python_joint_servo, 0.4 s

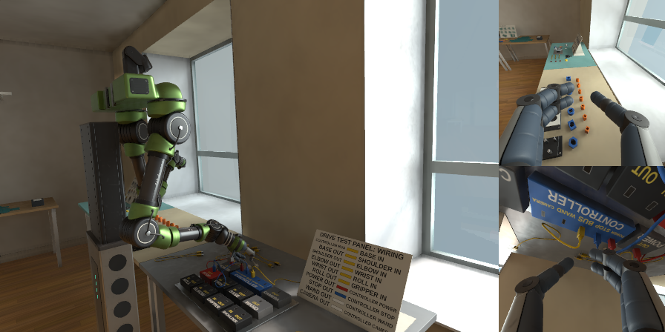R joints -13 -30 110 -56 -45 -65, 414 -205 136, 58 17 -79, -46 88 -15, 23, tips 0 -21 145, 12 19 147, -12 20 146. L joints 39 7 126 1 -62 100, 466 639 502, 15 92 -35, 98 -19 -8, 24, tips 0 21 145, 12 -19 146, -12 -20 147. Torso joints 830. Base. Camera -365 -1282 719, 60 79 -11, 79 -61 -5
right.servo_j([-0.227, -0.524, 1.918, -0.978, -0.787, -1.126])
right.gripper.move(0.023)
right.move_thumb(0.000, -0.021, 0.145)
right.move_index(0.012, 0.019, 0.147)
right.move_middle(-0.012, 0.020, 0.146)
left.servo_j([0.674, 0.129, 2.203, 0.010, -1.085, 1.741])
left.gripper.move(0.024)
left.move_thumb(0.000, 0.021, 0.145)
left.move_index(0.012, -0.019, 0.146)
left.move_middle(-0.012, -0.020, 0.147)
torso.move(0.830)
base.move(0.000, 0.000, 0.000)

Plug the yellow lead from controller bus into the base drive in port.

right.servo_j([-0.187, -0.478, 1.939, -0.796, -0.829, -0.921])
right.gripper.move(0.024)
right.move_index(0.012, 0.020, 0.146)
right.move_middle(-0.012, 0.021, 0.146)
